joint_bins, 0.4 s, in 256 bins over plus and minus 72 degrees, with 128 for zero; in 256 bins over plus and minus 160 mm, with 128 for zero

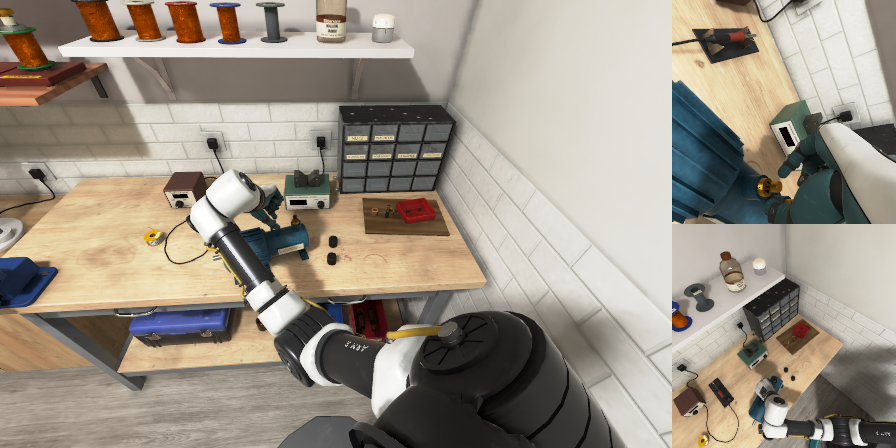R joints 36 1 84 -35 -90 11, 557 -350 962, -18 -37 -91, 87 -49 2, 14, tips 15 27 124, 15 67 126, 6 45 70, -10 40 63, -21 39 57. Torso joints 358. Base. Head -46 42. Camera 65 -63 1465, 50 -53 -68, -72 -70 2

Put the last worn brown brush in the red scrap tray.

130 131 131 130 124 125 37 128 128 128 128 128 128 128 128 130 128 128 129 128 128 129 128 128 128 128 128 128
